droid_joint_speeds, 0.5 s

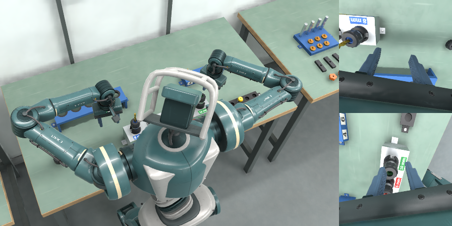R joints 87 86 -87 126 -90 89 107, 337 -356 980, 1 1 -100, -92 -40 -1, 39. L joints 105 38 -104 123 -82 79 -107, 356 113 992, -1 0 -100, 16 99 -1, 58. Torso joints 414. Base. Camera -484 335 2307, 49 -29 -82, -44 -89 6

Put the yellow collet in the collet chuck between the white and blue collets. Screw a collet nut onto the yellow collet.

[-0.27, 0.30, -0.14, -0.41, -0.12, -0.38, -0.81, 0.64, -0.19, 0.64, -0.24, 0.04, -0.36, -0.13, 0.01, 0.47, 0.000, 0.000, 0.000, 0.000]
